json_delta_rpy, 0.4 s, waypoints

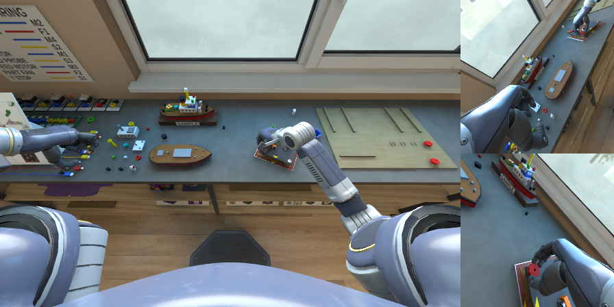R 499 -145 54, 0 0 -100, 93 37 0, 23, tips 14 28 124, 24 66 125, 6 66 125, -10 40 58, -21 41 53. L 344 420 232, 0 -1 -100, -88 48 0, 21, tips 17 -22 107, 17 -72 108, 6 -43 74, -10 -40 66, -21 -39 60. Base. Head 0 57. Camera 102 0 632, 54 0 -84, 0 -100 0

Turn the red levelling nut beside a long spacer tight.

{"right": {"position": {"x": 1.2, "y": 0.0, "z": -0.3}, "rotation": {"roll": -0.1, "pitch": 0.0, "yaw": -51.9}, "grip": 0.08, "thumb": {"thumb_x": 1.6, "thumb_y": 9.2, "thumb_z": -2.0}, "index": {"index_x": -1.1, "index_y": -4.3, "index_z": -1.0}, "middle": {"middle_x": 0.0, "middle_y": -3.3, "middle_z": -1.1}, "ring": {"ring_x": -0.9, "ring_y": 1.6, "ring_z": -1.6}, "little": {"little_x": 0.0, "little_y": 0.9, "little_z": -1.8}}, "left": {"position": {"x": 0.1, "y": 0.7, "z": -0.3}, "grip": 0.22, "thumb": {"thumb_x": 0.3, "thumb_y": -0.3, "thumb_z": 0.1}, "index": {"index_x": 0.0, "index_y": -0.1, "index_z": 0.1}, "middle": {"middle_x": 0.0, "middle_y": 0.3, "middle_z": 0.5}, "ring": {"ring_x": 0.0, "ring_y": -0.3, "ring_z": 0.5}, "little": {"little_x": 0.3, "little_y": 0.7, "little_z": -0.8}}}
